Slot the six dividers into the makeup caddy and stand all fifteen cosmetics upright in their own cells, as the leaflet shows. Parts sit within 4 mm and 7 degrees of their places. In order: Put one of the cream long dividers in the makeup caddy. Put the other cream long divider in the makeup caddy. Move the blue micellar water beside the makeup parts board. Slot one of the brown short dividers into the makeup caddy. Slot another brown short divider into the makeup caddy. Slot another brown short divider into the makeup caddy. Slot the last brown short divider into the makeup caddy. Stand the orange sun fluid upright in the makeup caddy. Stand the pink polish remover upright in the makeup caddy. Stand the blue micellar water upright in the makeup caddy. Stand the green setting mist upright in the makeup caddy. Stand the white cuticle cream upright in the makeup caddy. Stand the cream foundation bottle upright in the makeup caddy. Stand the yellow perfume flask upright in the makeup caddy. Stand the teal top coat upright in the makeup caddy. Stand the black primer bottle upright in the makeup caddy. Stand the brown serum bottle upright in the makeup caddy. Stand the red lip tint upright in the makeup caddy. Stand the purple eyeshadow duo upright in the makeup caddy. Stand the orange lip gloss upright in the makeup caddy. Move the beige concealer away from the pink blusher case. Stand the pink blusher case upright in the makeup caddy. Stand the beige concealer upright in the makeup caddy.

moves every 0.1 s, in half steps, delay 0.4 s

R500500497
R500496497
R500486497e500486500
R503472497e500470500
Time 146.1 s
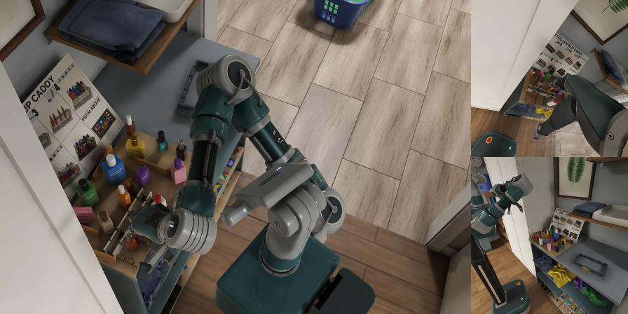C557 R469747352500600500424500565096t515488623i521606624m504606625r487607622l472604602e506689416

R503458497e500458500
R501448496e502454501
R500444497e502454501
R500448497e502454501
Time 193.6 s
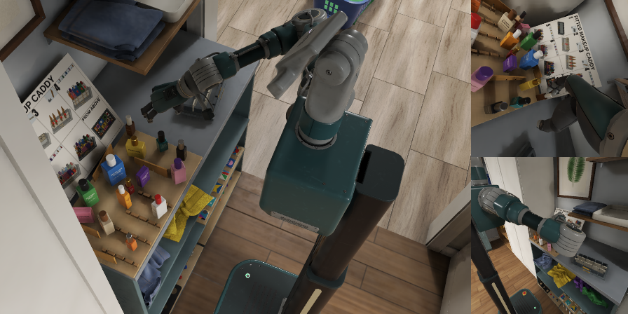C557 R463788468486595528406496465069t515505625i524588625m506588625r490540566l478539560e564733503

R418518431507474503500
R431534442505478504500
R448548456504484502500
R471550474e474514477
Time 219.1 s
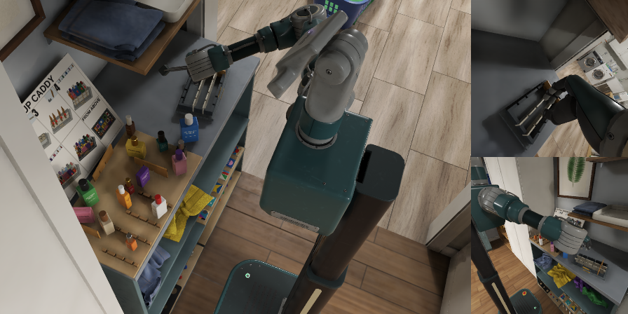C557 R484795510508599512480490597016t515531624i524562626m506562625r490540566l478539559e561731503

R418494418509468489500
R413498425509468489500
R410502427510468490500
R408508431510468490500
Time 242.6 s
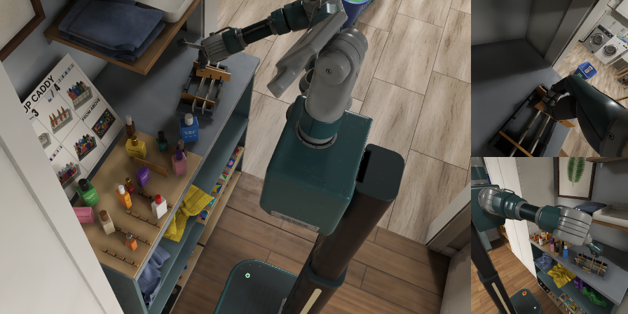C557 R489803535483599502511500599000t515539625i524555625m507553626r490541559l479541554e567717507

hold
hold
R500498497
hold
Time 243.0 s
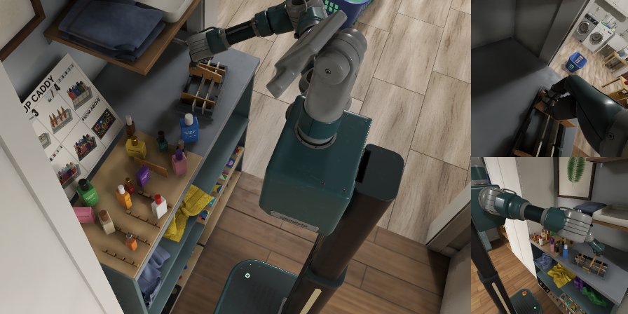C557 R485804537483599504523500597000t515539625i524555625m507553626r490541559l479541554e561719506

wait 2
R500498497504498495500
R499498498505494489500
R496500498505492486500
R496500498505494486500
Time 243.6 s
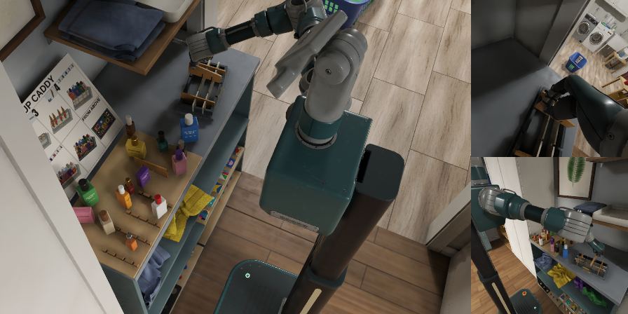C557 R485804538483599504523500597000t515539625i524555625m507553626r490541559l479541554e561719506

R499500496504496492500
hold
R503498498
hold
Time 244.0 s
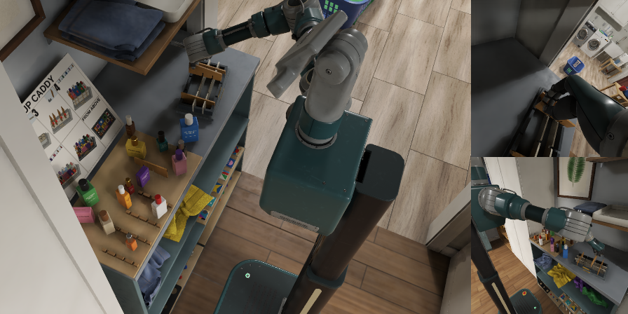C557 R484804538490599507519495598000t515539625i524555625m507553626r490541559l479541554e559720506

hold
hold
hold
hold
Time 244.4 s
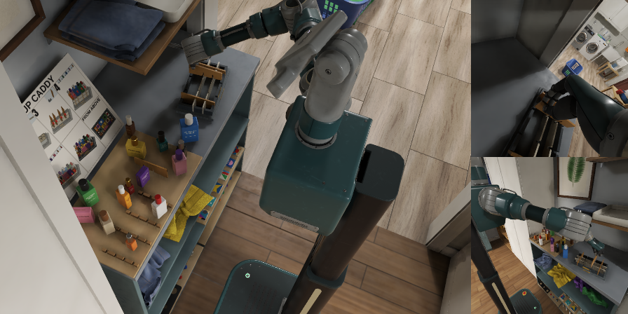C557 R484804538493599508518494598000t515539625i524555625m507553626r490541559l479541554e558720506

R502498496499500498500
R502500496
R500504497
R502508496
R502510496
R500510497
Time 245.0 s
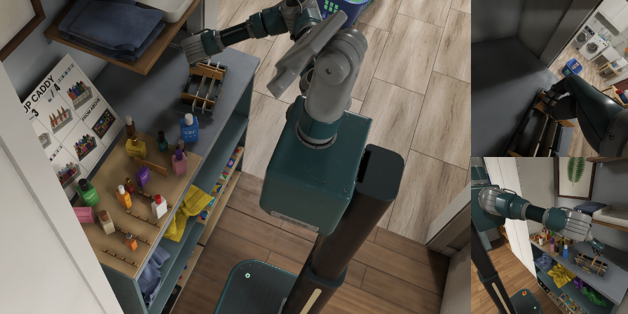C557 R484804538493600507518494598000t515539625i524555625m507553626r490541559l479541554e558721506

R500512497
R500512497
R502510499
R503510498
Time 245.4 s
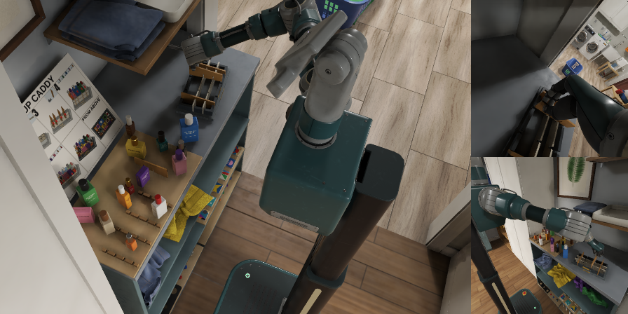C557 R484806538493600507518494598000t515539625i524555625m507553626r490541559l479541554e557721506

R502510496
R502512496
R500516497
R500520497
